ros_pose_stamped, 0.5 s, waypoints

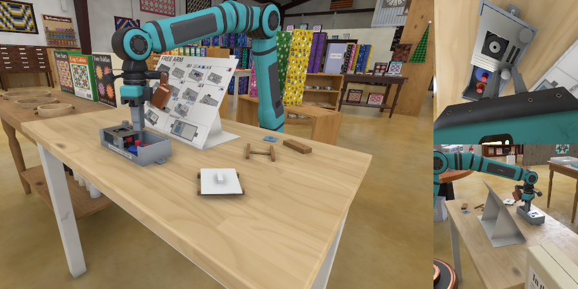R 769 -170 68, 0 1 -100, -85 -53 0, 26. Base. Camera 1200 398 277, -78 -52 -36, -56 82 4
pose: {position: {x: 0.7692, y: -0.1705, z: 0.0680}, orientation: {x: -0.875, y: 0.484, z: 0.001, w: 0.003}}
gripper: {position: 0.0263}
base: {forward: 0.0000, left: 0.0000, turn_left: 0.000}

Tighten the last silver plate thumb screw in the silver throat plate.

pose: {position: {x: 0.7694, y: -0.1708, z: 0.0686}, orientation: {x: -0.968, y: 0.250, z: -0.001, w: 0.001}}
gripper: {position: 0.0030}
base: {forward: -0.0001, left: 0.0000, turn_left: 0.000}
